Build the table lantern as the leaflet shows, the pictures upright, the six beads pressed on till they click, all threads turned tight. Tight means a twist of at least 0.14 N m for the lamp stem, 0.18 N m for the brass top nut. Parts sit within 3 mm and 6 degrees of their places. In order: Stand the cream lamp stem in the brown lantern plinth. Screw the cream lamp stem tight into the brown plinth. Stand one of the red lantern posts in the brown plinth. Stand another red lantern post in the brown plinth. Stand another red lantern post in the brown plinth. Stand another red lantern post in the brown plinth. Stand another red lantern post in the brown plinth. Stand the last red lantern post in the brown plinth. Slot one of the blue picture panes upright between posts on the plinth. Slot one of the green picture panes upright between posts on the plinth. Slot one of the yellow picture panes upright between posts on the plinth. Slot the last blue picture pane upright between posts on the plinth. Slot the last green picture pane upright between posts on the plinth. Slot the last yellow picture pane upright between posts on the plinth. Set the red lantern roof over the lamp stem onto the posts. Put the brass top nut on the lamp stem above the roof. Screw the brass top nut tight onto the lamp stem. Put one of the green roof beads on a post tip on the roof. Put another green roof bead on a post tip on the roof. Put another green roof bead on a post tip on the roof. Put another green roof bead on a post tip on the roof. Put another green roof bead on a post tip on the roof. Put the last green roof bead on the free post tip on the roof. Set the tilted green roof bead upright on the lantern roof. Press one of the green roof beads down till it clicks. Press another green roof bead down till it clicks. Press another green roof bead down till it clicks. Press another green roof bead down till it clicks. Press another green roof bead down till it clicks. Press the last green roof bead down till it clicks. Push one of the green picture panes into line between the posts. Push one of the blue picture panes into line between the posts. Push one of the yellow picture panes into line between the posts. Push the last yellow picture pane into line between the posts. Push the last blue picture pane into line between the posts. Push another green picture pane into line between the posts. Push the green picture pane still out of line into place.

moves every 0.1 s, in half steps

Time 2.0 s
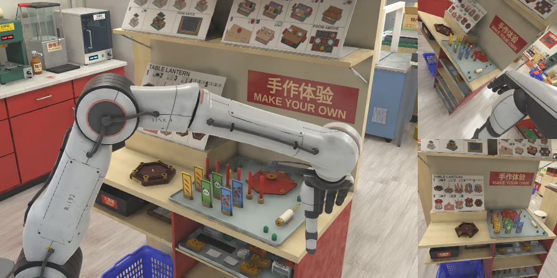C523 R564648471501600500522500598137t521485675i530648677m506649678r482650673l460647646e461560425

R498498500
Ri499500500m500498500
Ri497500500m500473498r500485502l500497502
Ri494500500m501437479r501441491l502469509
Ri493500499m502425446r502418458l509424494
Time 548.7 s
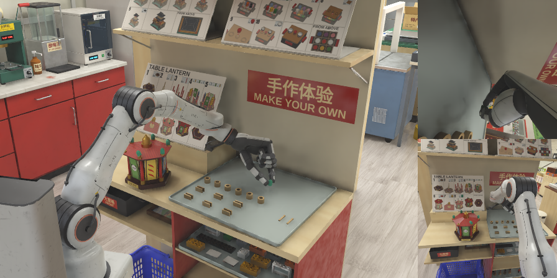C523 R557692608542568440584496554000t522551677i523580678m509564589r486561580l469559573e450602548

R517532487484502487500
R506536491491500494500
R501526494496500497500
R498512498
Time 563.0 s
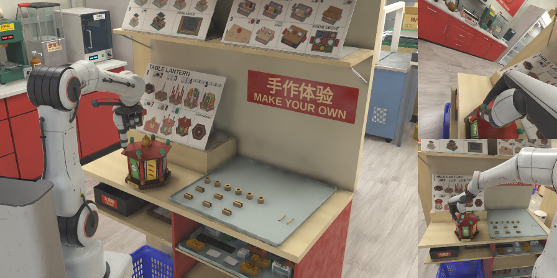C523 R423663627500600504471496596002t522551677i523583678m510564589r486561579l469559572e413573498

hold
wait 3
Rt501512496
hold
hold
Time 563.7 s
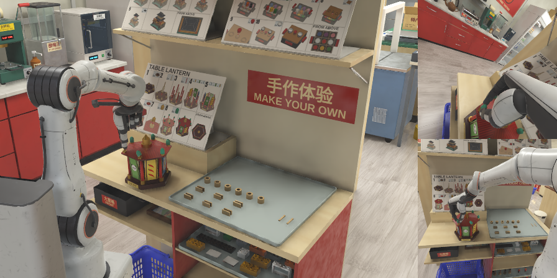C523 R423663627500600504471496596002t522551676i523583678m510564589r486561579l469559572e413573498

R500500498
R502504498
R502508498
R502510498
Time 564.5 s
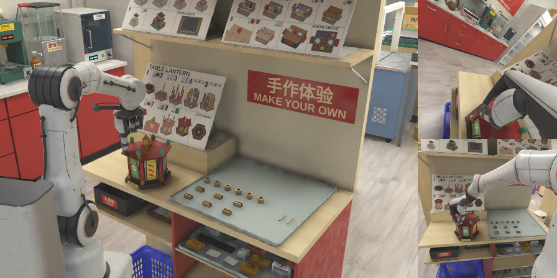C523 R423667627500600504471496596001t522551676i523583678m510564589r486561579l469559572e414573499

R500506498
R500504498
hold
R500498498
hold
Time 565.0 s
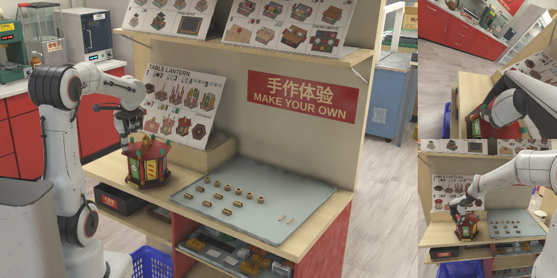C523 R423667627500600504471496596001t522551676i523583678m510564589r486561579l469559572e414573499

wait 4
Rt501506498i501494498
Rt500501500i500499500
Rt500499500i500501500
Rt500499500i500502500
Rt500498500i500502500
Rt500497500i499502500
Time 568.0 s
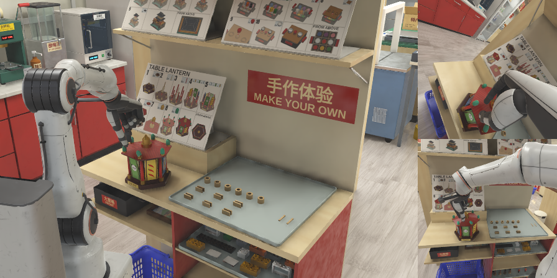C523 R426659624520598497516500599009t521545676i522588678m508562605r486557594l470555585e412573492

R507498493497534481500
R507500493497534481500i501500500
R507500493497532481500
R507500495497532483500
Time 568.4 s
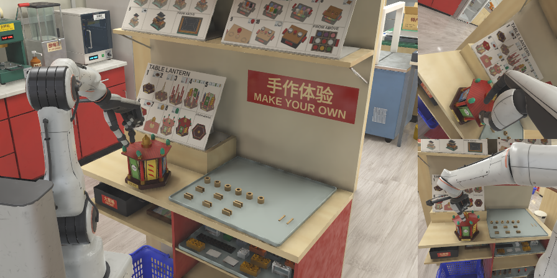C523 R428658623530595489540498592009t521545676i523588678m508562605r486557594l470555585e412573497

R507500495497534483500
R507502493497534483500
R507502493495534483500i499500500
R509502494495534483500
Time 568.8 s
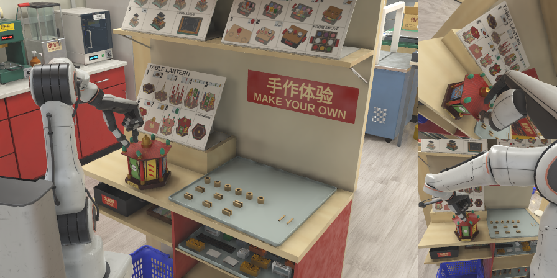C523 R430658621536591480562493578009t521545676i523588678m508562605r486557594l470555585e410574506

R509502494495534483500
R509502494495534483500
R507502493495534483500
R507504493495532485500
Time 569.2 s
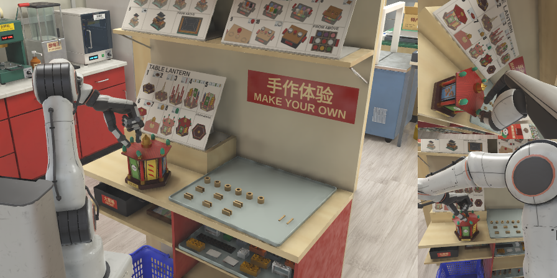C523 R432658620540586468579485560009t521545676i522588678m508562605r486557594l470555585e407577518

R507504493497528485500
R507506495496522489500
R505510495495514493500
R505510497
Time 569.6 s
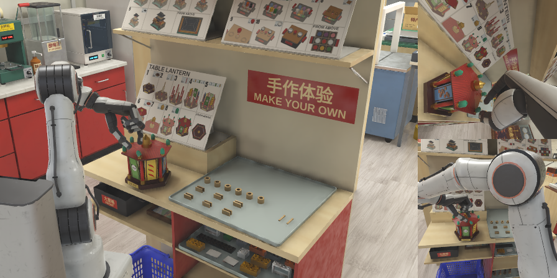C523 R433660619541583461585481549009t521545676i522588678m508562605r486557594l470555585e404580527

R503506496
R501502496500502500500
hold
R502500498500500500500
R502498498
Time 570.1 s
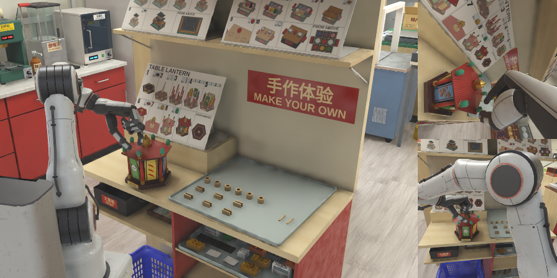C523 R433660619541582461585481548009t521545676i522588678m508562605r486557594l470555585e404580528

hold
Rm499500501
hold
Ri501500500
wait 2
R507508493
R512518490
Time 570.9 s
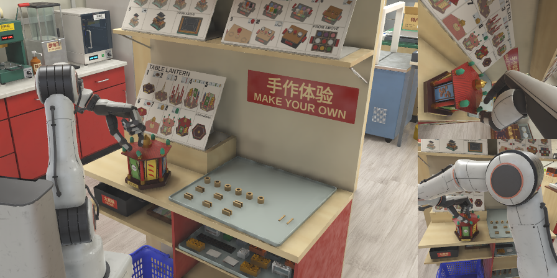C523 R434662618541582461586481548009t521545676i524587678m508562606r486557594l470555585e404580528

R512522488
R510518488m499500500
R508512489
R508510491
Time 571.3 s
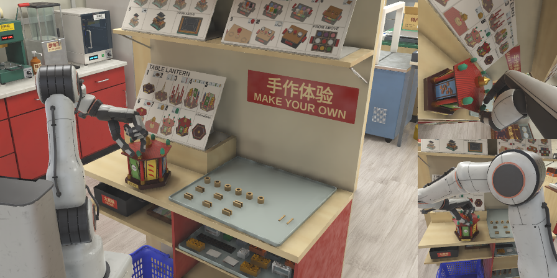C523 R436666616541582461585481548009t521545676i524587678m507562606r486557594l470555585e405580528

R505506495i501500500
Rm499499500
hold
Rt500503500i500498500
Rt500505500i500496500m500500499
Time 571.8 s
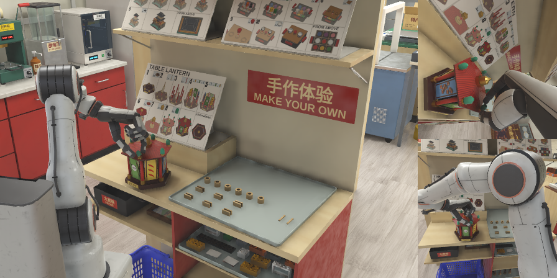C523 R436666616541582461586481548008t521545677i525586678m506562606r486557594l470555585e405580528

Ri500496500
Rt500504500i500495500
Rt501500500i499499500
Rt501505499i500495498m501500499r500500498l500501499
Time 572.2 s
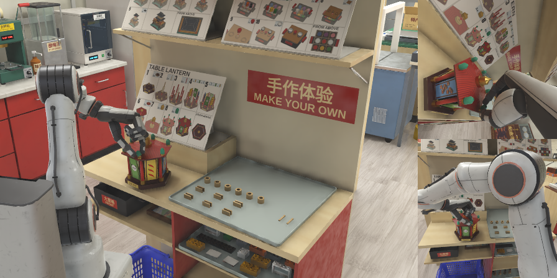C523 R436666616541582461585481548003t521549677i525583679m506562605r486557594l470555585e405580528

Rt501509497i501491496m501500495r500500496l501500496
Rt501512496i501489496r500500496l501501496
R500496498m501500495r500500496l501501496
R498492500t501511497i500489497m501500496r500500496l501501496
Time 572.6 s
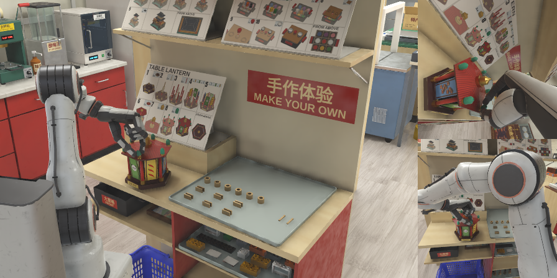C523 R436666616541582461585481548000t521551676i525582678m508562600r486557590l470556580e405580528

R498488502m501500496r500500496
R498484502i500488496m501500496r500501496l500501497
R498482500m501500496r499501496l500500497
R500488500t502511497m500500496r499501496l500501497
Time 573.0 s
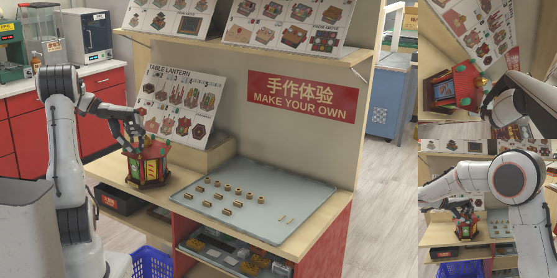C523 R436663617541582461585481548001t520550676i523582678m509562595r486558584l470557576e405580527

Rm500500496r499501496l500501497
Rm500501496
Rr500502498l500501498
R501496496
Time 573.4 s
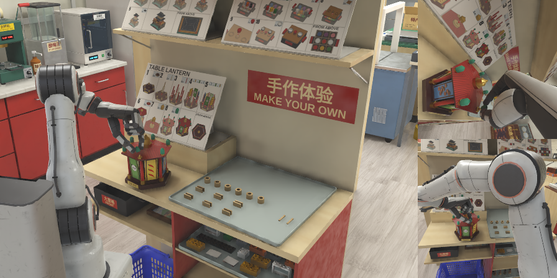C523 R436663617541582461585481548002t520550676i523582678m509563590r486559580l469559573e405580527

R503490496502496502500
R503484496501492504500m500501499r499502499
R503488494502486509500
R503494494504478513500
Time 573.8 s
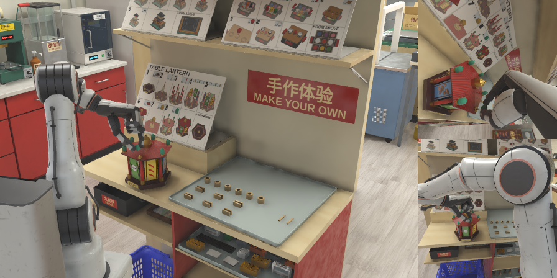C523 R436661617540584464583483553002t520550676i523582678m509564589r485561579l469559572e406578523

R504496491503472517500
R506496491505470517500
R506496491505468519500
R505496493505468519500
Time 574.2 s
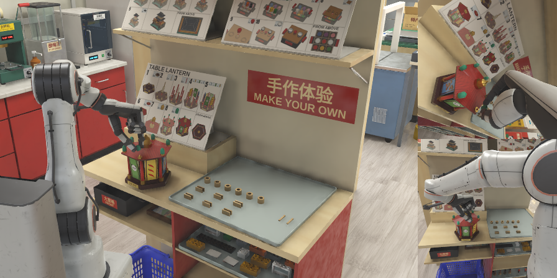C523 R436661616537589474570492571002t520550676i523582678m509565589r485561579l469559572e410574509

R505494493507468520500
R505496493507470520500
R505496493505470519500
R505498493505470519500t501511497
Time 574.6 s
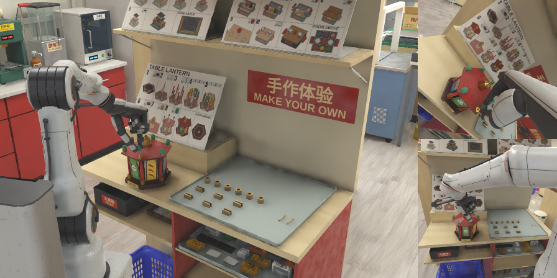C523 R437661616529594484552499585002t520550676i523582678m509565589r485561579l469559572e412573496

R505498493505468519500
R505496493507468520500
R507496493507470520500
R507498493505470519500
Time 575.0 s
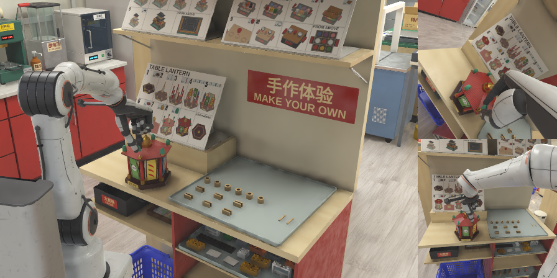C523 R437661615519598493530502595002t520550676i523582678m509565589r485561579l469559572e412574487

R507498495505470519500
R507498497505470519500
R507498497505474517500
R507498497504478513500
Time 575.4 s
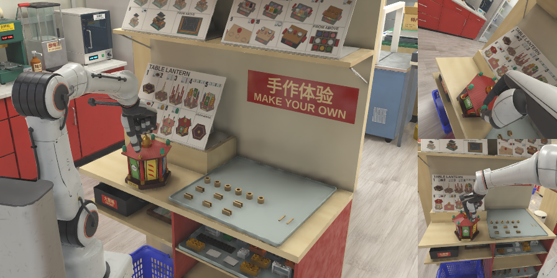C523 R438661615507600498508501600002t520550676i523582678m509565589r485561579l469559572e410574485

R502506498502486509500
R500512500
R500512498501500504500
R500506498
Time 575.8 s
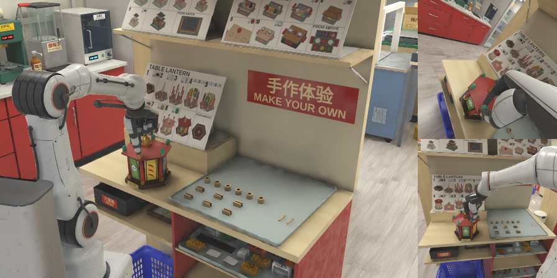C523 R438663615503600500502500600002t520550676i523582678m509565589r485561579l469559572e410574487

R502502498500500500500
hold
hold
hold
